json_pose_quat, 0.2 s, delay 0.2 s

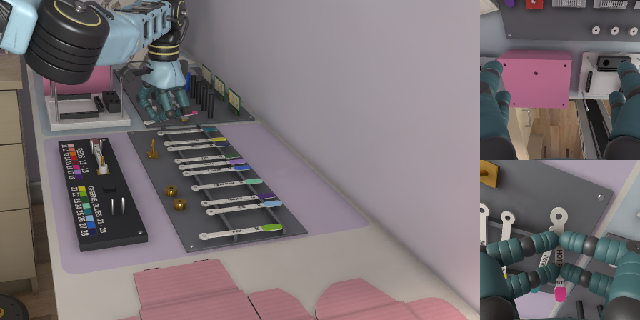R 510 -80 813, 1 0 -100, -31 95 -1, 0, tips 19 -8 108, 19 8 108, -19 8 109, -19 -8 109. L 498 248 1023, 0 0 -100, 0 -100 0, 112, tips 19 66 131, 19 -66 131, -19 -66 131, -19 66 131. Base. Camera 243 -1046 1216, 38 82 -43, 92 -38 8
{"right": {"position": [0.510, -0.080, 0.813], "rotation": [0.006, -0.159, 0.987, -0.003], "gripper": 0.000, "thumb": [0.019, -0.008, 0.108], "index": [0.019, 0.008, 0.108], "middle": [-0.019, 0.008, 0.109], "ring": [-0.019, -0.008, 0.109]}, "left": {"position": [0.498, 0.248, 1.023], "rotation": [0.001, 1.000, 0.000, -0.001], "gripper": 0.112, "thumb": [0.019, 0.066, 0.131], "index": [0.019, -0.066, 0.131], "middle": [-0.019, -0.066, 0.131], "ring": [-0.019, 0.066, 0.131]}, "base": [0.000, 0.000, 0.000]}

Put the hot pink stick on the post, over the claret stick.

{"right": {"position": [0.401, -0.160, 0.821], "rotation": [0.001, -0.589, 0.808, 0.000], "thumb": [0.019, -0.007, 0.107], "index": [0.019, 0.004, 0.106], "middle": [-0.019, 0.004, 0.106], "ring": [-0.019, -0.004, 0.106]}, "left": {"position": [0.498, 0.247, 1.023]}}
